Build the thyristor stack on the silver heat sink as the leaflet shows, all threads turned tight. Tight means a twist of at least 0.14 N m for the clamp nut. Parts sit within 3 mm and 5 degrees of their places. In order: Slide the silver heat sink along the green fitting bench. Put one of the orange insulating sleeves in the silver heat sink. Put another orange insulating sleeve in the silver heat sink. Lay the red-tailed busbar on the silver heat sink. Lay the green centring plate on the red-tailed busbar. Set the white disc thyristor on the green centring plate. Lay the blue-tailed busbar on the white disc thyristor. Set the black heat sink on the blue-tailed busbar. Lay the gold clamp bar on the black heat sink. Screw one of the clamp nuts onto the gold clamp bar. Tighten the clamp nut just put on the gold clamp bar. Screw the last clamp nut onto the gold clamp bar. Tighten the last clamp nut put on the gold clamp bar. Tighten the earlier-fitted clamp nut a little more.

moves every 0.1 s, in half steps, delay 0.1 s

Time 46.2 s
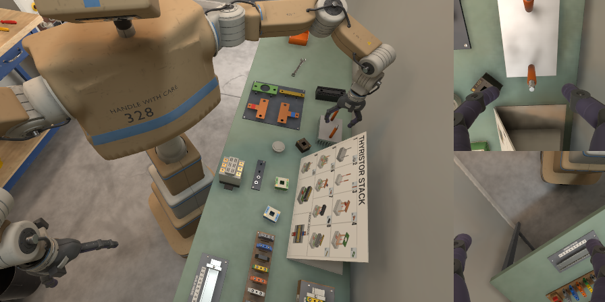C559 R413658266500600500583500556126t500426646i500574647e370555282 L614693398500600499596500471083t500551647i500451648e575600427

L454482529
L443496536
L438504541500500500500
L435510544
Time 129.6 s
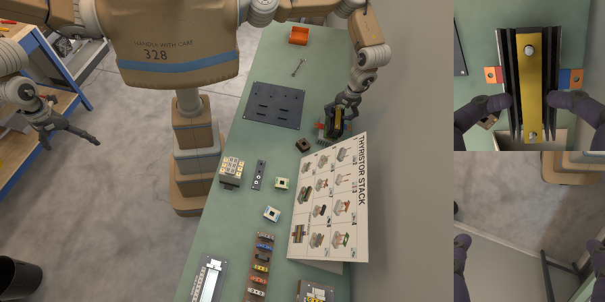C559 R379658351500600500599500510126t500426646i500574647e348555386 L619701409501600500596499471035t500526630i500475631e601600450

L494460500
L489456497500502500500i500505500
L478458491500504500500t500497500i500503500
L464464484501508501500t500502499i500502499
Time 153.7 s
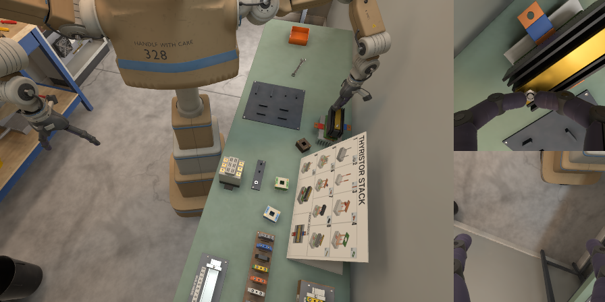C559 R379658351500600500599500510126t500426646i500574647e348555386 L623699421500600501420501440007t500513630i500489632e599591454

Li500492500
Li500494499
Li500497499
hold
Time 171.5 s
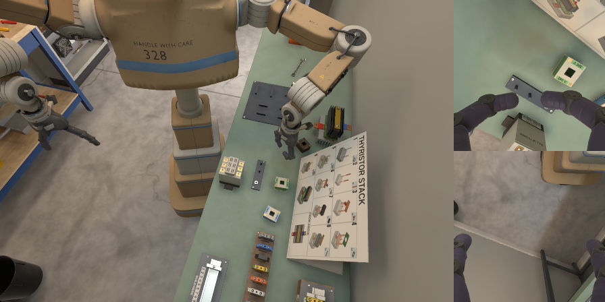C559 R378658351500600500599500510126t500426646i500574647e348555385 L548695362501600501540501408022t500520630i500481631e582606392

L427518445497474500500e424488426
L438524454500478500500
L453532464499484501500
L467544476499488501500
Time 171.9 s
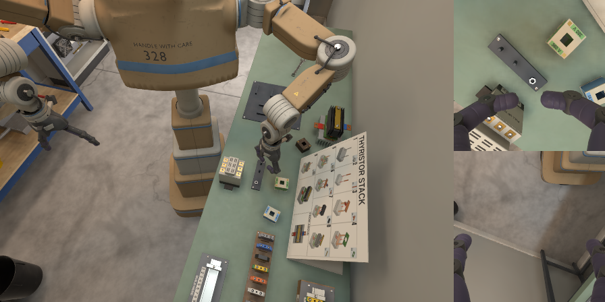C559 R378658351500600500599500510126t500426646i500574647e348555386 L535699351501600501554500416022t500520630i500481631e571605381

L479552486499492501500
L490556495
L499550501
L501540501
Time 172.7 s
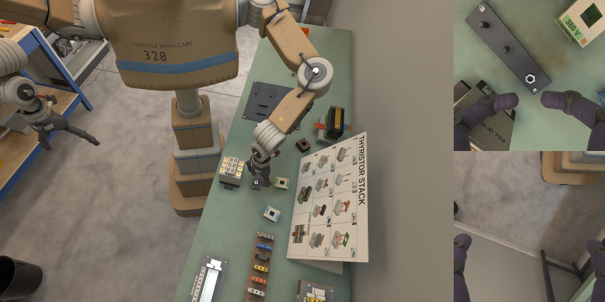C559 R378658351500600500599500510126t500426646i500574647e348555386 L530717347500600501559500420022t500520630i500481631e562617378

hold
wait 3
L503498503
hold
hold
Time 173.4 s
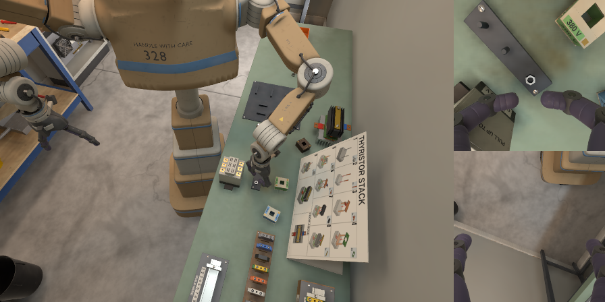C559 R378658351500600500599500510126t500426646i500574647e348555386 L530718347500600500559500420022t500520630i500481631e562617378

hold
L501502501
L501510501
L501522504500498500500
L501532504
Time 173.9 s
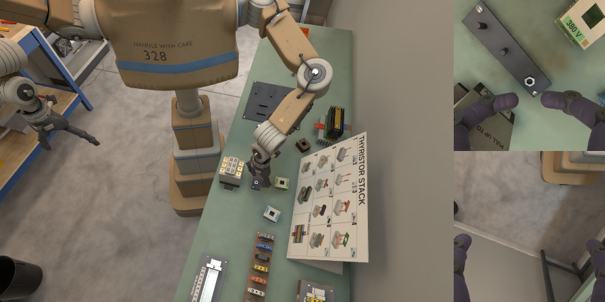C559 R378658351500600500599500510126t500426646i500574647e348555386 L530719347500600500559500420022t500520630i500481631e561619378

L503536503497498500500
L501534501
L500528503
L500520503
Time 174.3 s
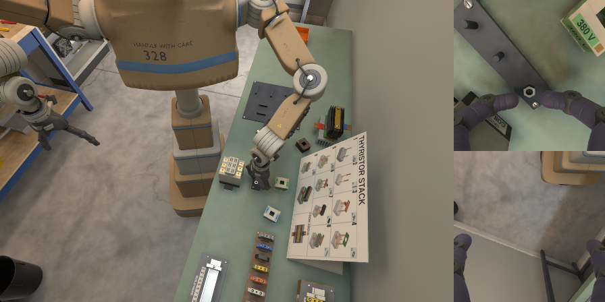C559 R378658351500600500599500510126t500426646i500574647e348555386 L530726347500600500560500420022t500520630i500481631e560623378

L501510501
L501502501
hold
L500498503t500495500i500505500
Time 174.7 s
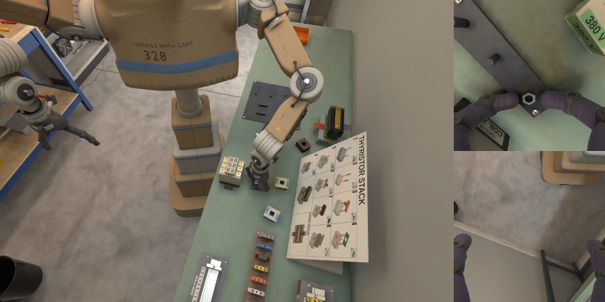C559 R378658351500600500599500510126t500426646i500574647e348555386 L530729347500600499560499420022t500520630i500481631e559625378

hold
Lt500495500i500505500
Lt500497500i500505500
Lt500497500i500505500
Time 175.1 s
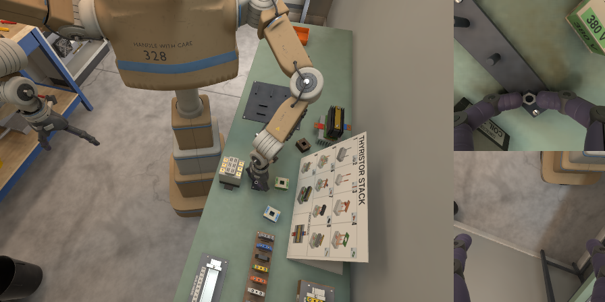C559 R378658351500600500599500510126t500426646i500574647e348555386 L530729347500600499560499420011t500514630i500487631e559625378

Lt500502500i500501500
Lt500500499i500503498
Lt500498498i500504497
Lt500497498
Lt500496498i500504498
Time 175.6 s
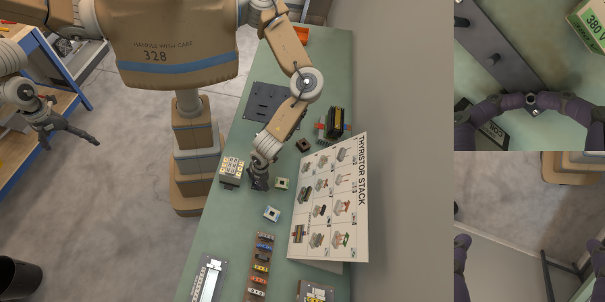C559 R378658351500600500599500510126t500426646i500574647e348555386 L530729347500600499560499420009t500514630i500489630e559625378

hold
hold
hold
L501494504
L501488504
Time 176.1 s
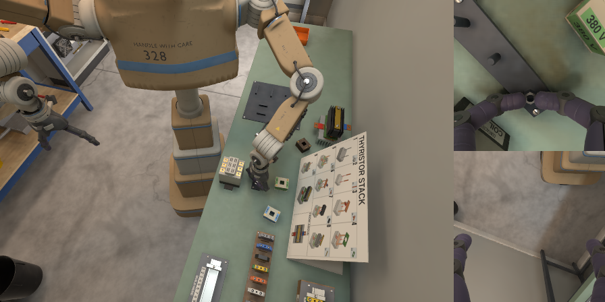C559 R378658351500600500599500510126t500426646i500574647e348555386 L530729347500600499560499420008t500513629i500489630e559625378

L501480501
L501468501
L501454501
L501440501
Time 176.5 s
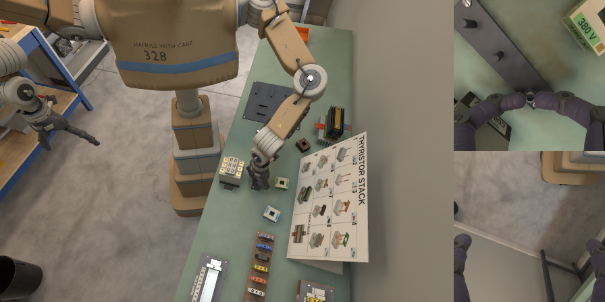C559 R378658351500600500599500510126t500426646i500574647e348555386 L530723347500600499560499420008t500513629i500489630e561621378

L501428501
L500416503501498501500
L504412504503496500500
L508418509501488499500
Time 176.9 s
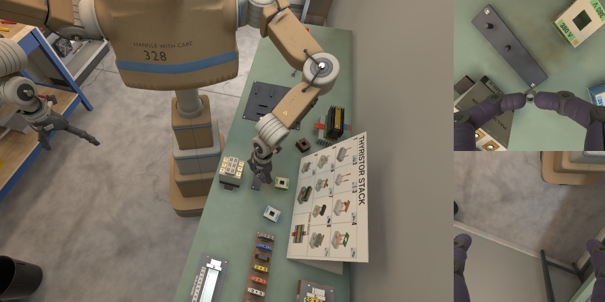C559 R378658351500600500599500510126t500426646i500574647e348555386 L530709347500600499561499421008t500513629i500489630e565614379

L516428515500476500500e521456508
L526442522500462500500e528448515
L534456528501450501500e530450518
L544472536503434500500
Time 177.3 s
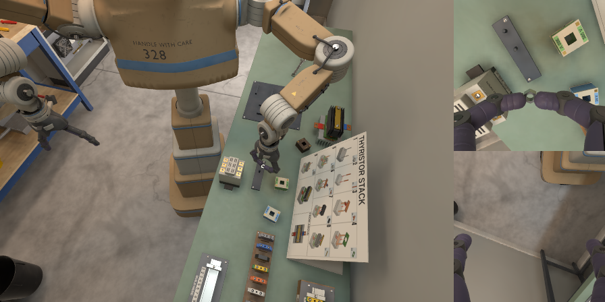C559 R378658351500600500599500510126t500426646i500574647e348555386 L535695351500600499579499439008t500513629i500489630e572602382

L549482539503424500500
L556492546501416499500e545488540
L556494546500416500500e546486544
L558494547500412500500
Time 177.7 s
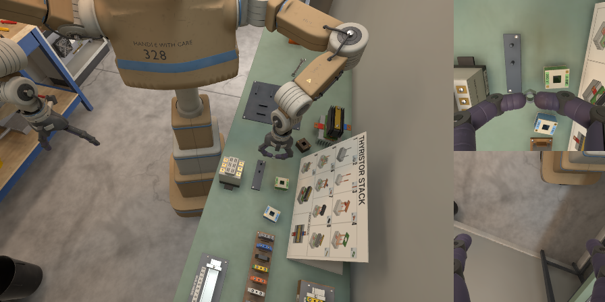C559 R378658351500600500599500510126t500426646i500574647e348555386 L546693359500600500600500491008t500513629i500489630e582599391

L558494547501412499500
L556494546501414499500
L555494545500414500500
L556494546500412500500
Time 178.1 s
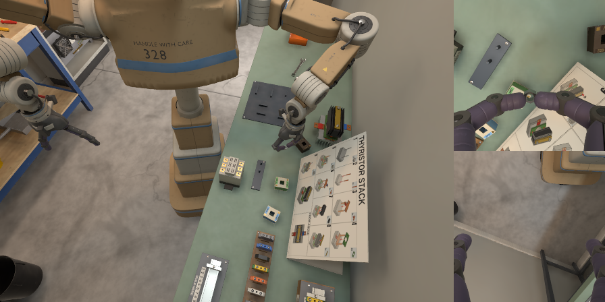C559 R378658351500600500599500510126t500426646i500574647e348555386 L558692368500600500585500552008t500513629i500489630e591600404

L556494546500414500500
L556494546501414499500
L555494545501414499500
L556494546500412500500
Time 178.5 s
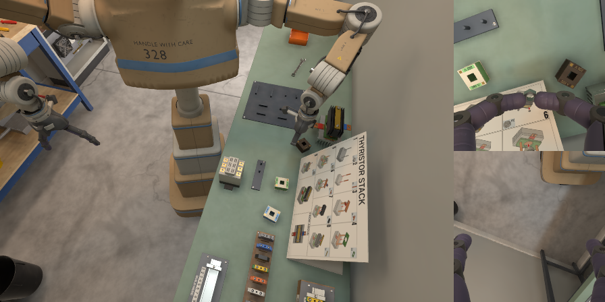C559 R378658351500600500599500510126t500426646i500574647e348555386 L570691378500600501538499592008t500513629i500489630e598601417

L556494546500412500500
L556494546501412499500
L559494546501412499500
L562494543499414499500
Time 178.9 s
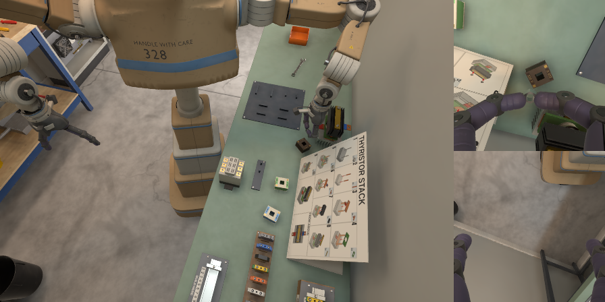C559 R379658351500600500599500510126t500426646i500574647e348555386 L582690387499600501477499597008t500513629i500489630e601602432

L568494541499414499500
L572496537501420499500
L578496531501424499500
L580498524500432497500t500498500i500505498
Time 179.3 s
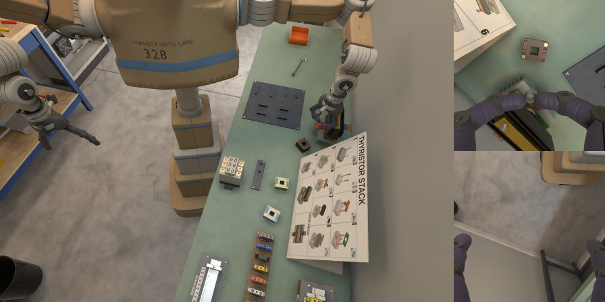C559 R379658351500600500599500510126t500426646i500574647e348555386 L598690394499600501426499568008t500513629i500489630e601602443

L578500520500442497500
L566500512500458497500
L556500508499468499500t500497498i500505498
L538498503499480499500
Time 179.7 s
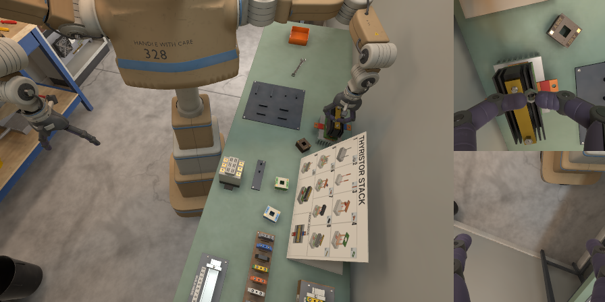C559 R379658351500600500599500510126t500426646i500574647e348555385 L612691397499600500408499539007t500514630i500490630e601602445

L524498502500490497500
L510498502500496497500
hold
hold
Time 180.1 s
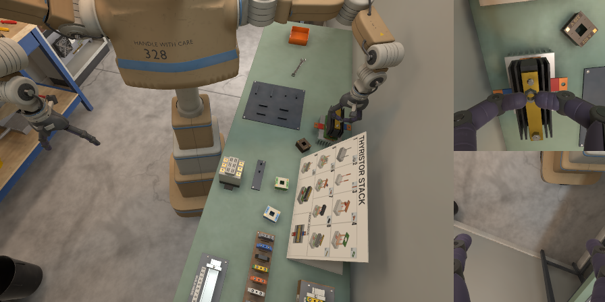C559 R379658351500600500599500510126t500426646i500574647e348555386 L616691397500600500406500534007t500513630i500490630e601602444

hold
hold
hold
L494496500
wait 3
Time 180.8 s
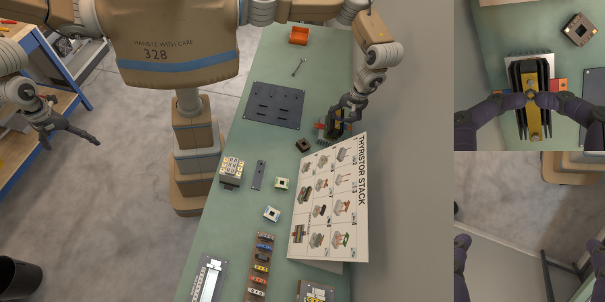C559 R379658351500600500599500510126t500426646i500574647e348555385 L616691397500600500406500534007t500513630i500490630e601602444

L497498503500496500500
L497502503500492500500
L497506503499484501500
L499510501499476501500
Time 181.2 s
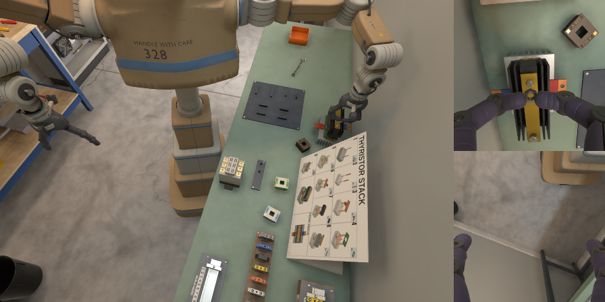C559 R379658351500600500599500510126t500426646i500574647e348555385 L616692397500600500404500529007t500513630i500490630e601602444

L500512503500474500500
L497514503500476500500
L497512503500482500500
L498510504500490500500
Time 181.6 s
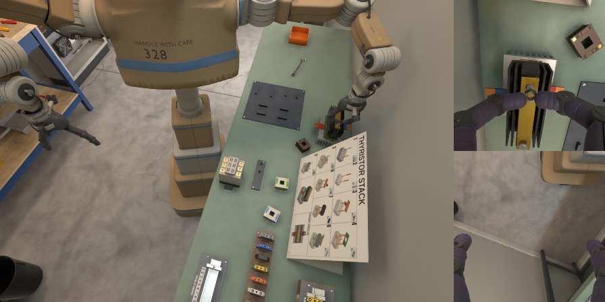C559 R379658351500600500599500510126t500426646i500574647e348555385 L616695397499600500401499512007t500513630i500490630e601603443

L499508501
L499508501
L497508503
L497506503
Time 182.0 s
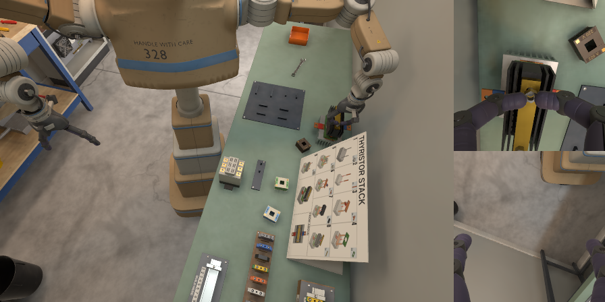C559 R379658351500600500599500510126t500426646i500574647e348555386 L616697397499600500401499511007t500513630i500490630e601603442

L497502503
L496500501
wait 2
L497500500500546500500t500496498i500507497
L497500500499590499500t500495498i500508496
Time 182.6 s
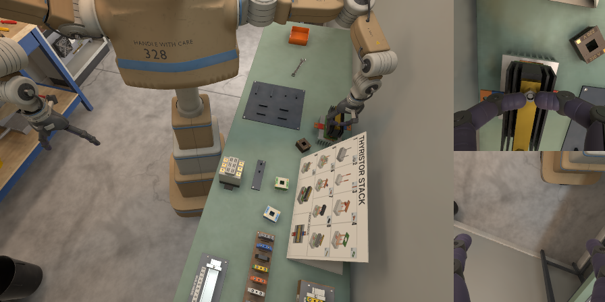C559 R379658351500600500599500510126t500426646i500574647e348555385 L616698397499600500401499513007t500513630i500489630e601603442

L497500500497610500500
L496500501499616501500
L496500501500618500500
L496500501500618500500i500509496
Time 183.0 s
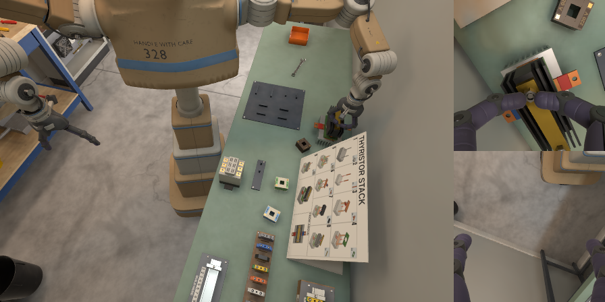C559 R379658351500600500599500510126t500426646i500574647e348555385 L616698397499600500438500578007t500513630i500489630e601603442

L496500501500618500500
L496500501500616500500
L496500501500616500500
L496500504499616501500
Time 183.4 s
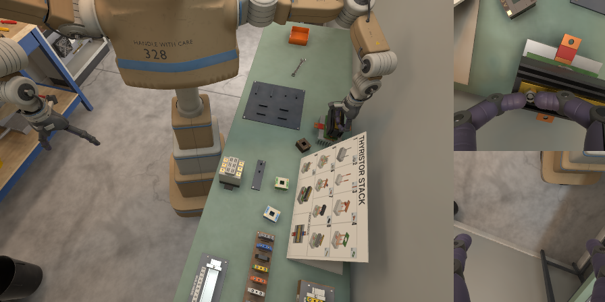C559 R379658351500600500599500510126t500426646i500574647e348555385 L616698396500600500505500600007t500513630i500489630e601603442

L496500504499616501500
L496500504500616500500
L496500504499616499500
L496500504500616500500
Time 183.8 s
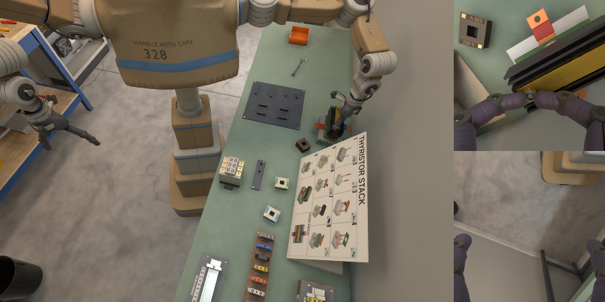C559 R379658351500600500599500510126t500426646i500574647e348555385 L615698396499600500583500556007t500513630i500489630e601603442

L497500506500616500500
L497500506500616500500
L498500504500614500500
L498500504500616500500
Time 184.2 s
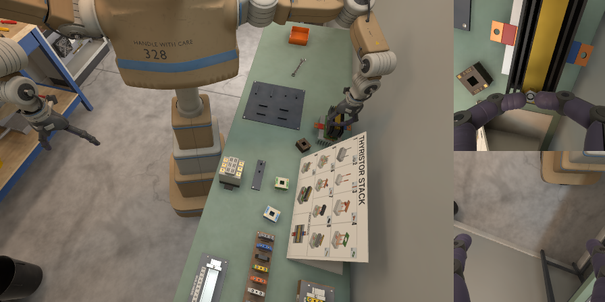C559 R379658351500600500599500510126t500426646i500574647e348555386 L615698397499600500598500479007t500513630i500489631e601603442

L498500504500618500500
L498500504499616501500
L498500504499618501500
L500500503497616500500
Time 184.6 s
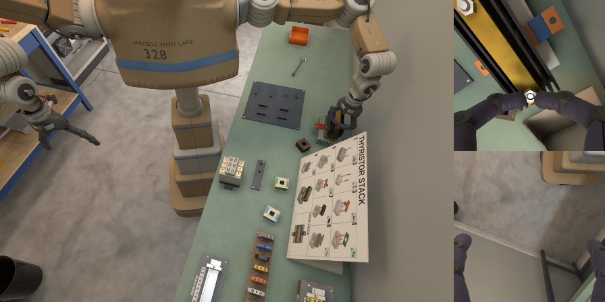C559 R379658351500600500599500510126t500426646i500574647e348555386 L615698397499600500560501420007t500513630i500489631e601603442

L500500503499614499500
L500500503499616499500
L500500503500618500500
L500500503500618500500
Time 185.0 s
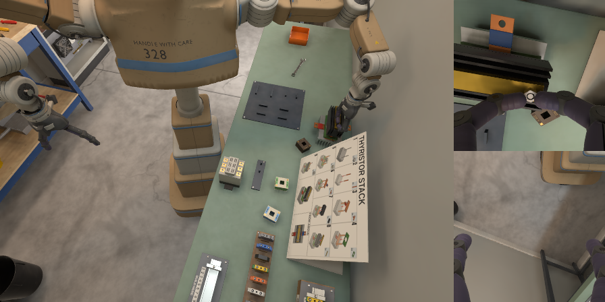C559 R378658351500600500599500510126t500426646i500574647e348555385 L615699397500600500483500401007t500513630i500489631e601603442

L500500500500618500500
L499500501500610500500t500496498i500507496
L499500501500572500500t500499499i500502499
L499500501500528500500t500501500i500499500
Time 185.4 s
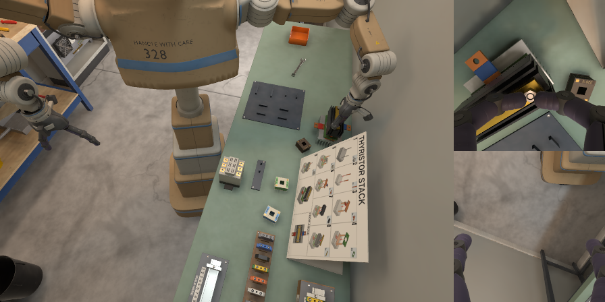C559 R379658351500600500599500510126t500426646i500574647e348555385 L616699397500600500417500444007t500513630i500489631e601603442

Lt500504500i500497500
Lt500506500i500494500
Li500492500
Lt500502500i500495500
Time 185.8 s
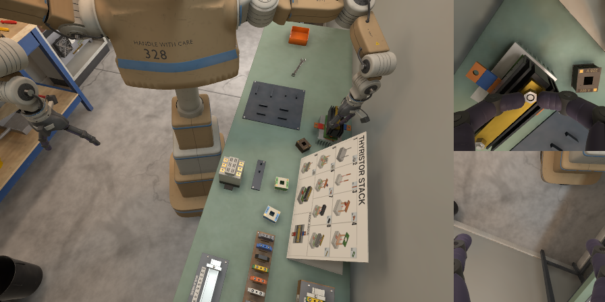C559 R379658351500600500599500510126t500426646i500574647e348555385 L616699397500600500411500455016t500518630i500486630e601603442

hold
L497496503500494500500
L497496503500456500500
L497496503500414500500
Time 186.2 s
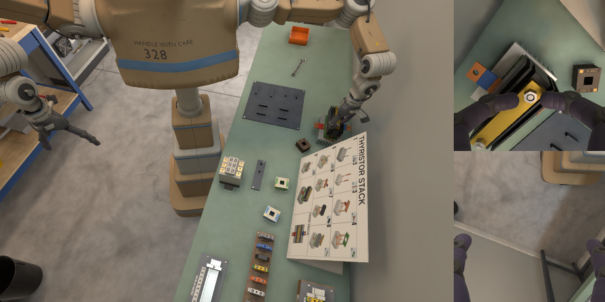C559 R379658351500600500599500510126t500426646i500574647e348555386 L616699397500600500411500454020t500519630i500482630e601603442

L497496503500394500500
L497496503500388500500
L496496501501386499500
L496496501501386499500
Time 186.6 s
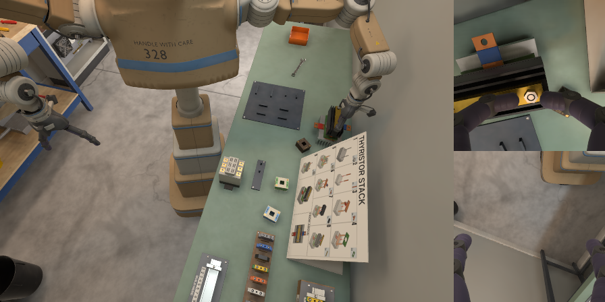C559 R379658351500600500599500510126t500426646i500574647e348555386 L616699397499600500470500405020t500519630i500482630e601603442

L496496501501386499500
L499496501500386500500
L499496501500388500500
L497496503501388499500
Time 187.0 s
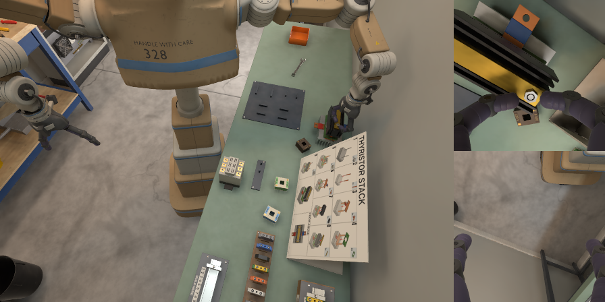C559 R379658351500600500599500510126t500426646i500574647e348555385 L615699397499600500548500412020t500519630i500482630e601603442

L496496501501386499500
L497496500500388500500
L497496500500386500500
L499496501501388499500
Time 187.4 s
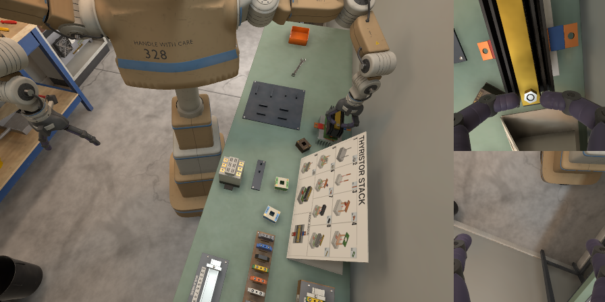C559 R379658351500600500599500510126t500426646i500574647e348555385 L615699397499600500597501475020t500519630i500482630e601603442

L499496501501390499500
L499496501500388500500
L497496500500386500500
L499496501500388500500
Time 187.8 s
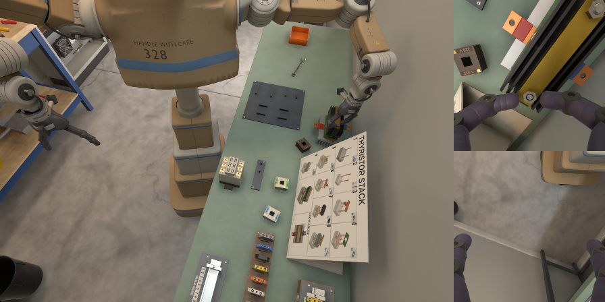C559 R379658351500600500599500510126t500426646i500574647e348555385 L615698397499600500586501551020t500519630i500482630e601603442

L499498501501386499500
L499496501501388499500
L499496501500388500500
L499496501500386500500
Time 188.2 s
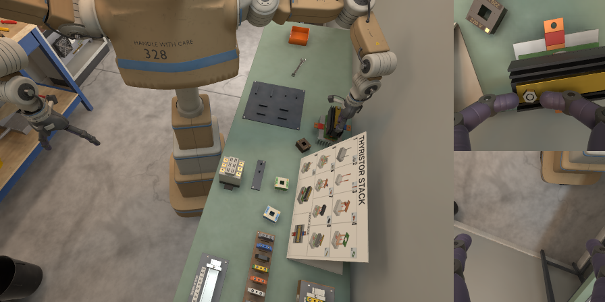C559 R379658351500600500599500510126t500426646i500574647e348555385 L615698396500600500522500598020t500519630i500482630e601603442

L498496504500388500500
L497496503500388500500
L497496503501390499500
L499496501501394499500
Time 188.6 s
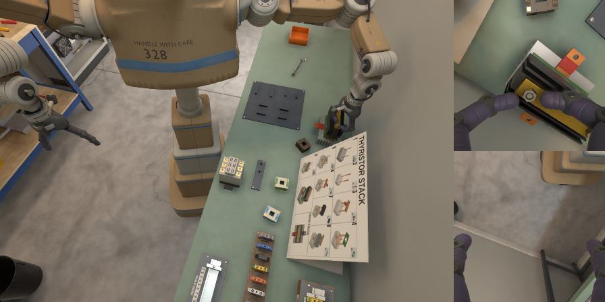C559 R379658351500600500599500510126t500426646i500574647e348555386 L616698397499600500453500589020t500519630i500482630e601603442

L499496501500430500500
hold
L497496503500496500500
hold
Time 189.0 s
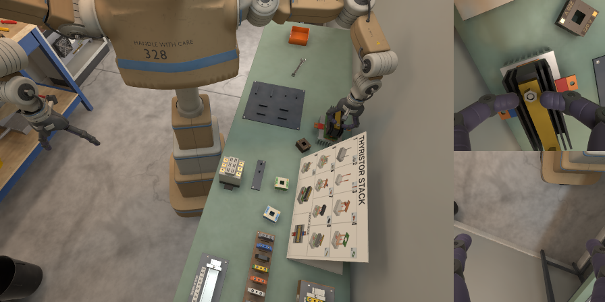C559 R379658351500600500599500510126t500426646i500574647e348555386 L616698397499600500416499555020t500519630i500482630e601603442

hold
Lt500494500i500505500
hold
hold
Lt500497500i500505500
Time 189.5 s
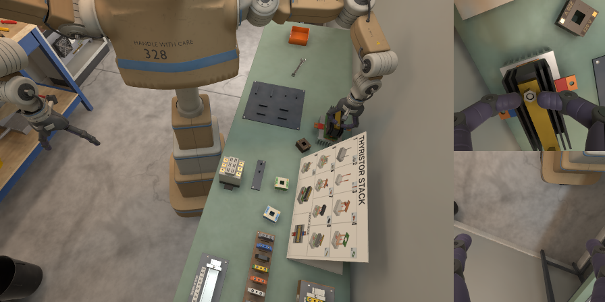C559 R379658351500600500599500510126t500426646i500574647e348555386 L616698397499600500416499555011t500514630i500486630e601603442

Lt500501500i500505500
Lt500503500i500505500
Lt500501500i500501500
L497498503t500496498i500505496
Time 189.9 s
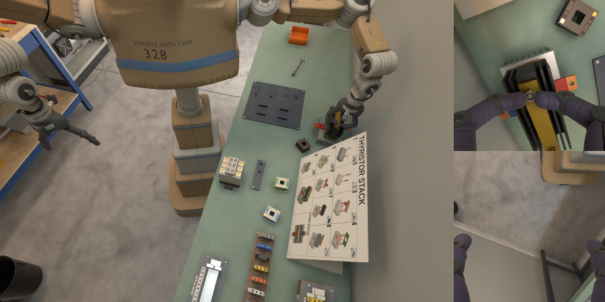C559 R379658351500600500599500510126t500426646i500574647e348555385 L616698397499600500416499555008t500514630i500489631e601603442

Lt500491496i500511493
Lt500490494i500515490
L497496503499508499500
L497496503499544499500t500490494i500516490
